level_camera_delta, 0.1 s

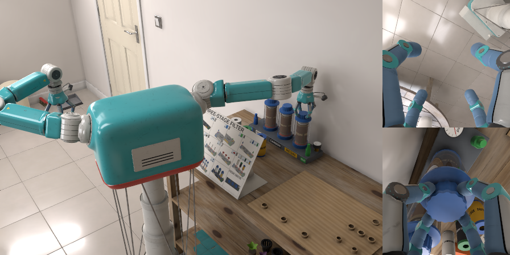R 508 1038 1803, 0 100 0, -96 0 -29, 42, tips 0 -27 123, 27 0 122, 0 28 123, -28 0 123. L -626 913 1649, 0 100 0, 96 0 29, 80, tips 0 46 123, 47 0 123, 0 -47 123, -46 0 123. Base. Camera 1259, -2 52 86, 100 5 0

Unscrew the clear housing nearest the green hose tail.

R498499499500460500485t500510496i488500495m500486495r514500495 L499500500t500499500i500500500m500500500r500500500 B500500500
